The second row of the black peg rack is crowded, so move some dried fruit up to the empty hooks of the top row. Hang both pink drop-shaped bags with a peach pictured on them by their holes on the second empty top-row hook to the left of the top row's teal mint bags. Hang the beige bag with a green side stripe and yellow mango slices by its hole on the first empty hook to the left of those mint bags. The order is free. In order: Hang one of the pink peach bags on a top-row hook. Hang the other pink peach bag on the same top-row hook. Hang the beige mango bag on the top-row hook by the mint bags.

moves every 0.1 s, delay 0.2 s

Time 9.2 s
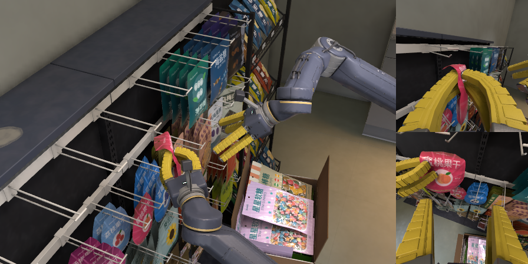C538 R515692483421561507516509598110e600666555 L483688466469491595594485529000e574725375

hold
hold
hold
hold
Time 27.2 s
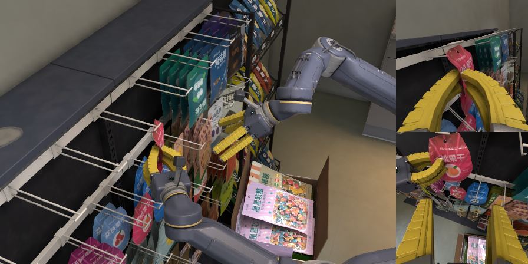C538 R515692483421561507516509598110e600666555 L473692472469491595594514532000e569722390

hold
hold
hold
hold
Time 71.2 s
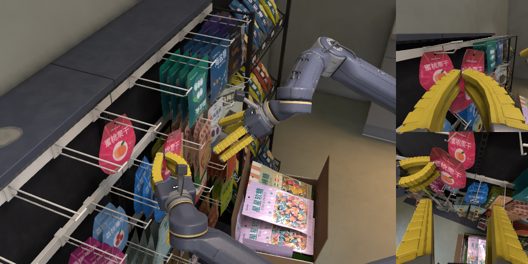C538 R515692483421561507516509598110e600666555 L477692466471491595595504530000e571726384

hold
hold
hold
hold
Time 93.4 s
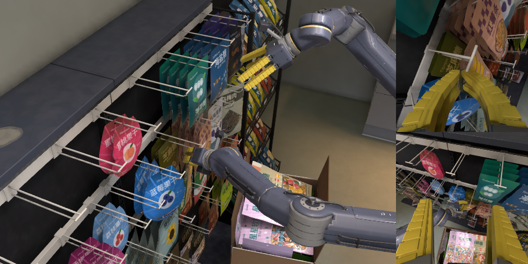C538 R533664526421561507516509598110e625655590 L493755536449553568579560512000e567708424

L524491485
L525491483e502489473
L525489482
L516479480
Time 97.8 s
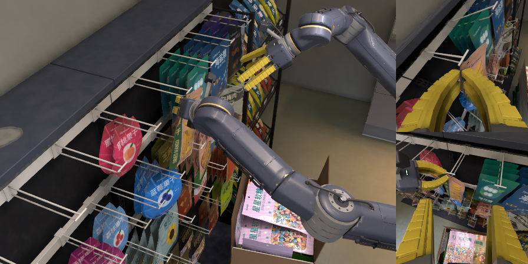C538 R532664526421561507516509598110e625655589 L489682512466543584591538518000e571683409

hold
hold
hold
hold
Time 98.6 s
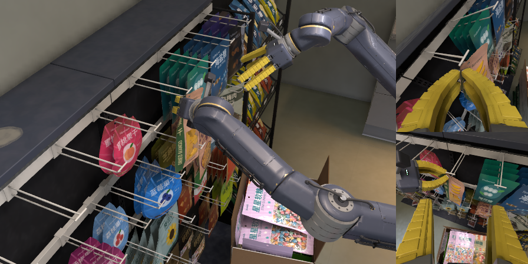C538 R533664526421561507516509598110e625655590 L489682512465543584591539518000e571683409

hold
hold
hold
hold
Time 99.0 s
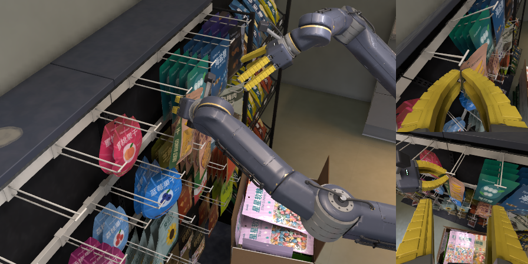C538 R533664526421561507516509598110e625655590 L489682512465543584591539518000e571683409

hold
hold
hold
hold
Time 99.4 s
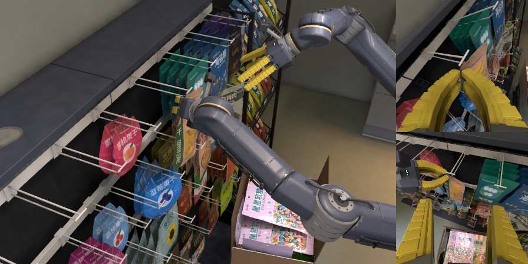C538 R533664526421561507516509598110e625655590 L489682512465543584591539518000e571683409

hold
hold
hold
hold
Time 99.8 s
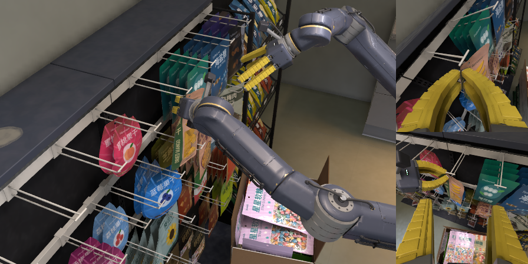C538 R533664526421561507516509598110e625655590 L489682512465543584591539518000e571683409

hold
hold
hold
hold
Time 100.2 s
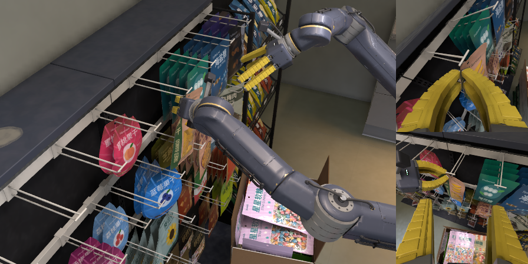C538 R533664526421561507516509598110e625655590 L489682512465543584591539518000e571683409

hold
hold
hold
hold
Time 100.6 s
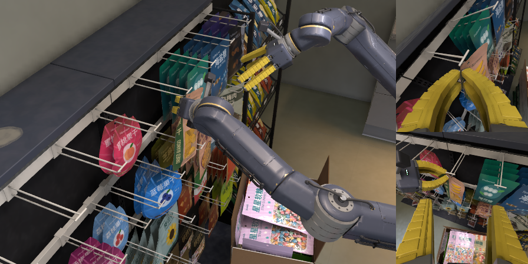C538 R533664526421561507516509598110e625655590 L489682512465543584591539518000e571683409

hold
hold
hold
hold
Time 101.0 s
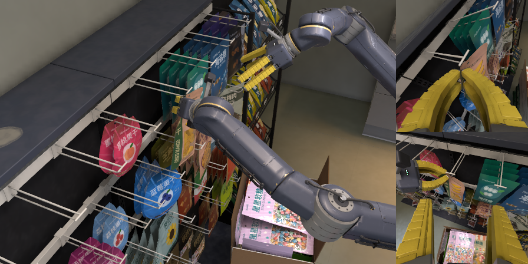C538 R533664526421561507516509598110e625655590 L489682512465543584591539518000e571683409

hold
hold
hold
hold
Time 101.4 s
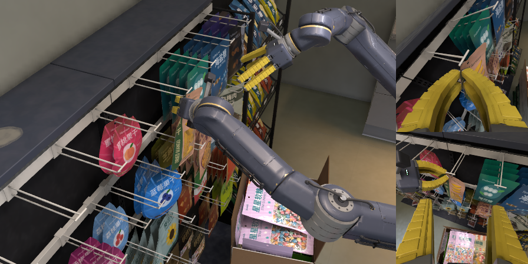C538 R533664526421561507516509598110e625655590 L489682512465543584591539518000e571683409

L498499500
L495498501
L494499501
L494500502
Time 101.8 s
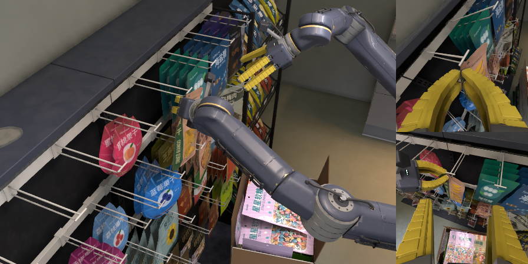C538 R533664526421561507516509598110e625655590 L489681512465543584591539518000e571683409

L493500500
L494500501
L496500501
hold
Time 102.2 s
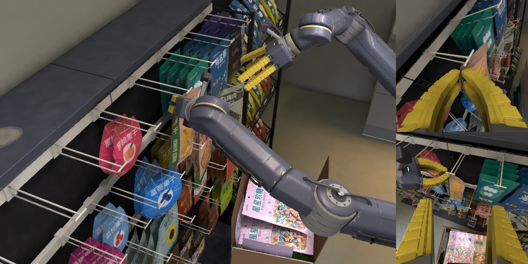C538 R533664526421561507516509598110e625655589 L486681513465543584591538518000e571683413

hold
hold
hold
hold
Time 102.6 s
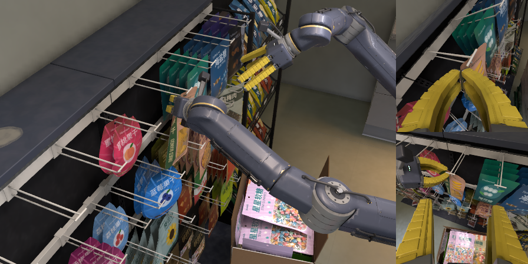C538 R533664526421561507516509598110e625655590 L485681513465543584591538518000e571683415

hold
hold
hold
hold
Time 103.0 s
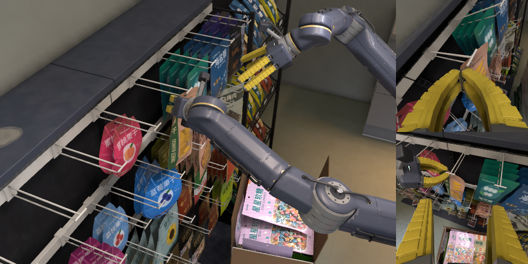C538 R533664526421561507516509598110e625655590 L485681513465543584591539518000e571683415

hold
hold
hold
hold
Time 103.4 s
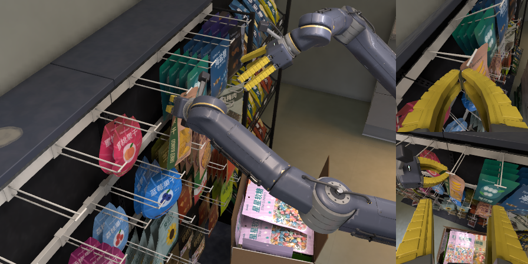C538 R533664526421561507516509598110e625655590 L485681513465543584591538518000e571683415

hold
hold
hold
hold
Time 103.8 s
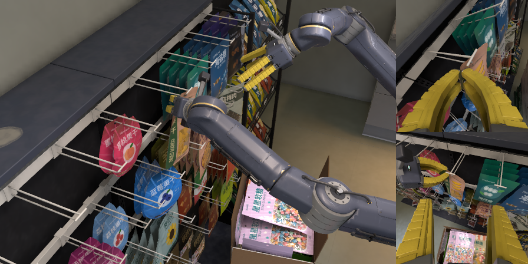C538 R533664526421561507516509598110e625655590 L485681513465543584591538518000e571683415

hold
hold
hold
hold
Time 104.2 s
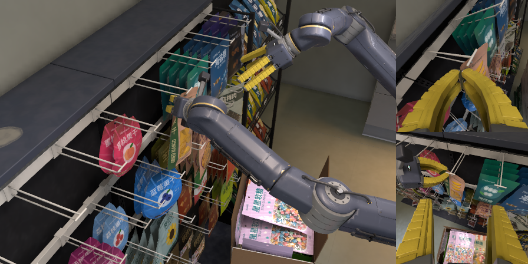C538 R533664526421561507516509598110e625655590 L485681513465543584591538518000e571683415

hold
hold
hold
hold
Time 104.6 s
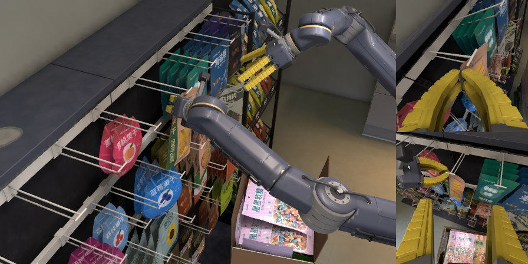C538 R533664526421561507516509598110e625655590 L485681513465543584591538518000e571683415

hold
hold
hold
hold
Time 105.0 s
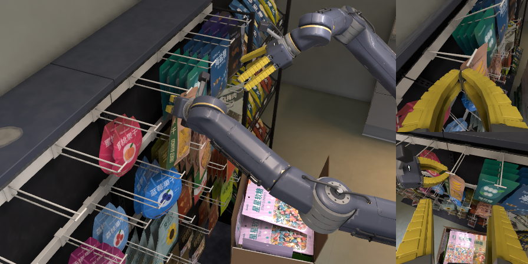C538 R533664526421561507516509598110e625655590 L485681513465543584591538518000e571683415

hold
hold
L497502501500496500500
L493504503500493500500
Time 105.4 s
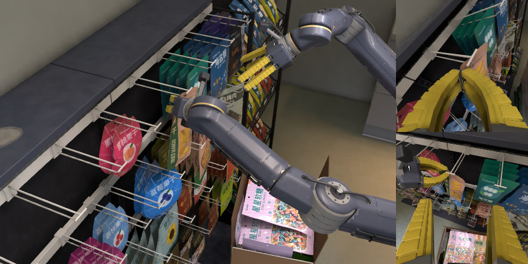C538 R533664526421561507516509598110e625655590 L485681513465543584591538518000e571683415

L491504505500492500500
L489502506500493500500
L486501506500495500500
L484500507500496500500
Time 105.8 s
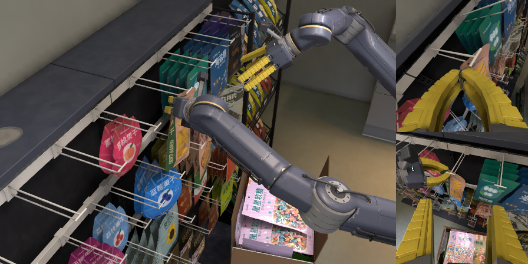C538 R533664526421561507516509598110e625655590 L483683514459543581589538525000e572683415

L484500508500496501500
L485499507500496501500
L490500504
hold
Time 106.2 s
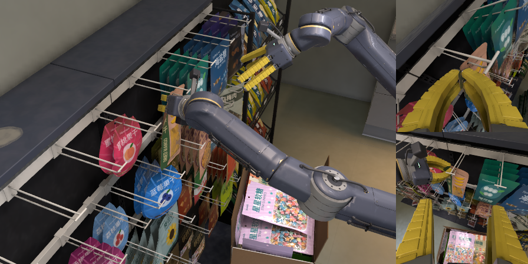C538 R532664526421561507516509598110e625655589 L477683517454543578587538530000e572683425

hold
hold
hold
L500500500500500500524
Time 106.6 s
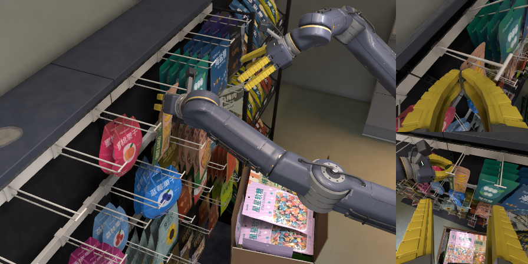C538 R533664526421561507516509598110e625655589 L474683518453543577587539532000e573683430

hold
hold
hold
hold
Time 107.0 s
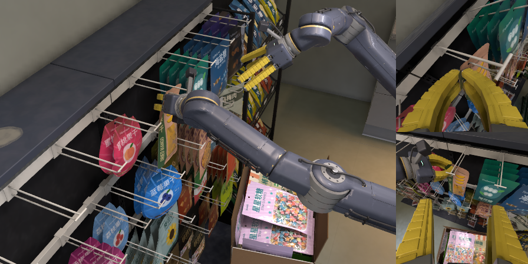C538 R533664526421561507516509598110e625655590 L474683518453543577587539532005e573683430

L500500500
L501499499
L504497495
L508495490
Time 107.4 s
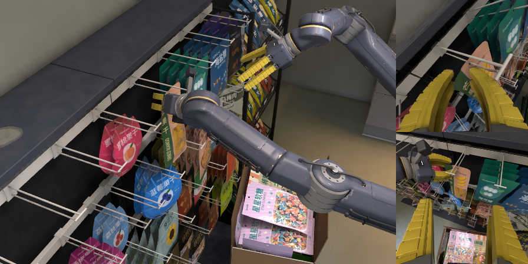C538 R533664526421561507516509598110e625655590 L474683518453543577587539532031e573683430

L510494486
L513494486
L520496487
L527498486
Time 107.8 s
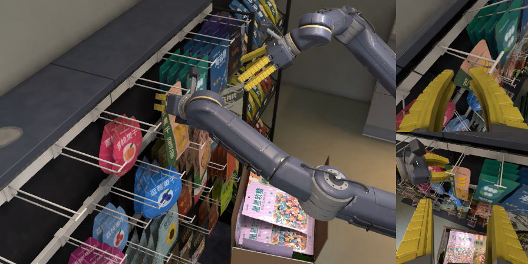C538 R533664526421561507516509598110e625655590 L477681515452542577586539532031e572681421

L532500484
L533500484
L534500485
L530500487
